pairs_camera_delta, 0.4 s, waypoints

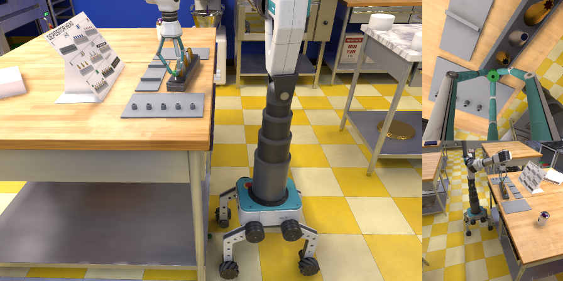R -149 -286 1237, 2 83 56, 100 3 -9, 23, tips 0 -17 199, 16 9 199, -16 10 199. Base. Camera 1438, -2 -83 -56

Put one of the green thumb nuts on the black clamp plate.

position x=+0 y=+3 z=+2 rotation rx=+0.0 ry=-0.3 rz=+0.4 grip=-15 thumb thumb_x=+0 thumb_y=+12 thumb_z=-4 index index_x=-18 index_y=-8 index_z=-7 middle middle_x=+17 middle_y=-9 middle_z=-6 | base forward=+0 left=+0 turn_left=+0.0
